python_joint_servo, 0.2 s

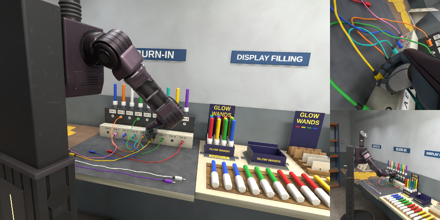R joints 35 27 -47 74 79 -68 -91, 485 -69 43, 24 8 -97, -30 95 0, 7, tips 14 30 105, 21 50 105, 6 49 106, -8 36 47, -18 35 43. Torso joints 730. Base. Camera -379 -569 421, 88 43 -20, 45 -89 5
arm.servo_j([0.620, 0.467, -0.818, 1.286, 1.374, -1.179, -1.595])
arm.gripper.move(0.007)
arm.move_thumb(0.014, 0.030, 0.105)
arm.move_index(0.021, 0.050, 0.105)
arm.move_middle(0.006, 0.049, 0.106)
arm.move_ring(-0.008, 0.036, 0.047)
arm.move_little(-0.018, 0.035, 0.043)
torso.move(0.730)
base.move(0.000, 0.000, 0.000)

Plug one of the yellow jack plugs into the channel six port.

arm.servo_j([0.609, 0.476, -0.820, 1.314, 1.356, -1.169, -1.557])
arm.gripper.move(0.013)
arm.move_thumb(0.013, 0.024, 0.105)
arm.move_index(0.021, 0.054, 0.105)
arm.move_middle(0.006, 0.055, 0.106)
arm.move_ring(-0.008, 0.034, 0.055)
arm.move_little(-0.017, 0.033, 0.047)
